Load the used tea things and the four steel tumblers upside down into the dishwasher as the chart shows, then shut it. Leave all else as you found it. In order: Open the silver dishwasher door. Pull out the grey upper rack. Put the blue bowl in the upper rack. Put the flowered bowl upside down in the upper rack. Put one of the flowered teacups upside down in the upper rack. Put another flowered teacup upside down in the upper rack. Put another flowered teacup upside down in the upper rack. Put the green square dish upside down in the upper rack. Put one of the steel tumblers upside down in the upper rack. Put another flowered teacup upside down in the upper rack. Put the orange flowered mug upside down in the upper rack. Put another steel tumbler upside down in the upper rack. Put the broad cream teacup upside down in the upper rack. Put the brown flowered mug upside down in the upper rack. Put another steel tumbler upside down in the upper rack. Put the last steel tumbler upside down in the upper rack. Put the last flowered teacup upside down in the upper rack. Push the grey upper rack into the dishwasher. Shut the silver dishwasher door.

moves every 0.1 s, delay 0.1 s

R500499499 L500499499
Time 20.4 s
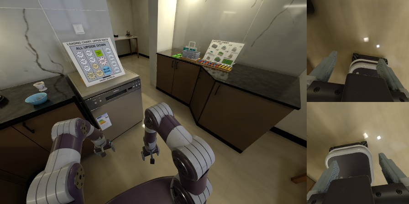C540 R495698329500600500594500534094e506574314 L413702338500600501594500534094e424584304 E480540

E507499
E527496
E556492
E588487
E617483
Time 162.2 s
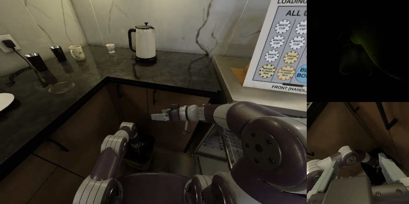C543 R506607338420548536557543570094e548538262 L465761356502598517599495516071e462637331 E500543

R499476499e500477501 L500476500e500477500
R499476499e500477501 L500476500e500477500
R500476499e500477501 L500476499e500477500
R500477500e500477501 L500477500e500478500
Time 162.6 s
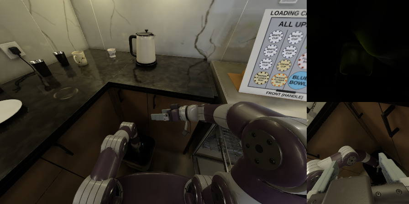C543 R506607338420548536557543570094e548538262 L465761357502598517599495516071e462637331 E500543

R500477500e500478501 L500477500e500478500
R500477499e500478501 L500477500e500478500
R500476499e500478500 L500476500e500477500
R500477499e500479500 L500477500e500478500
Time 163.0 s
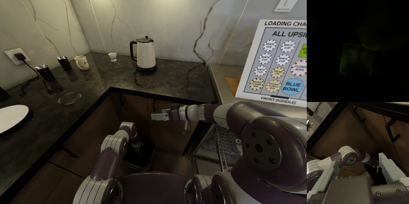C543 R506607338420548536557543570094e548538262 L465761357502598517599495516071e462637331 E500543

R500478499e500479501 L500478500e500479500
R500479499e500478502 L500479499e500480499
R500478499e500478501 L500478500e500479500
R500478499e500478501 L500477500e500478500
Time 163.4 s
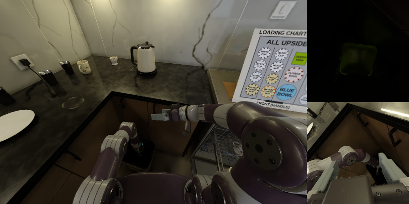C543 R506607338420548537557543570094e548538262 L465761357502599517599495516071e462637331 E500543

R500477499e500478501 L500477500e500478500
R500477499e500478501 L500477500e500478500
R500476499e500478500 L500476500e500477500
R500476499e500478500 L500476499e500477500
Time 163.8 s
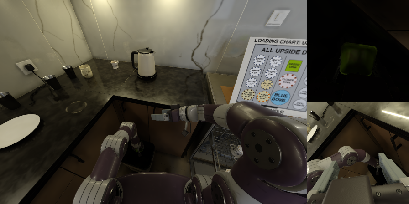C543 R506608338420548536557543570094e548538263 L465761357502598517599495516071e462637331 E500543

R500477499e500478501 L500477499e500478500
R500478499e500478502 L500478499e500479500
R500477499e500478501 L500477500e499478500
R500476499e500478501 L500476500e499477500
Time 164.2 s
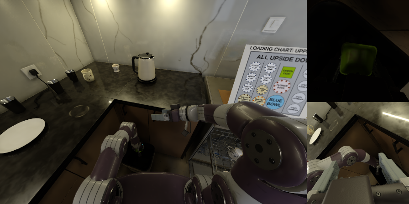C543 R506607338420548536557543570094e548537263 L465761357502598517599495516071e462636331 E500543

R499477499e500478501 L500477500e500478500
R499477499e500478501 L500477500e500478500
R500477499e500478501 L500477500e500478500
R500477499e500478501 L500477500e500478500
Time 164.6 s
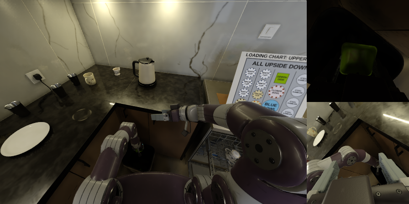C543 R506608338420548536557543570094e548538262 L465761357502598517599495516071e462637331 E500543

R500478499e500479501 L500478499e500479500
R500479499e500479502 L500478499e500479500
R500481499e500479503 L500481499e499482499
R500484499e500480505 L500484500e499486498
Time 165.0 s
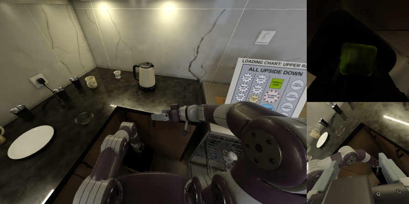C543 R506608338420548536557543570094e548538263 L465761357502598517599495516071e462637331 E500543

R500488499e500486504 L500488500e499490499
R500491499e500492502 L500491500
hold
hold
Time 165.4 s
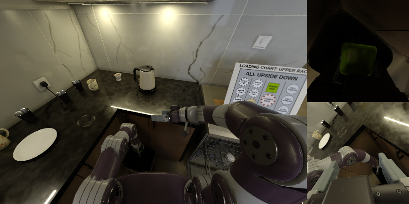C543 R506609338420548536557543570094e549538264 L465763357502598517599495516071e462639331 E500543

hold
R503502497493501503500 L502474495502501498500
R506506496486502506500 L506450492504503496500
R508508495482503508500 L516438498507506492500
